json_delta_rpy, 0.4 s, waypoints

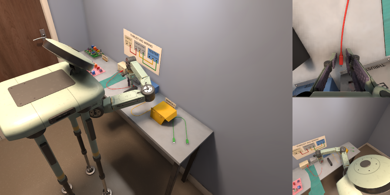R 665 174 20, -1 0 -100, 34 94 0, 26. Base. Camera -142 -830 1044, 53 52 -67, 74 -67 5

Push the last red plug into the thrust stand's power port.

{"arm": {"position": {"x": 0.1, "y": 0.6, "z": -1.8}, "rotation": {"roll": 0.1, "pitch": -0.1, "yaw": 0.0}, "grip": 0.00}}
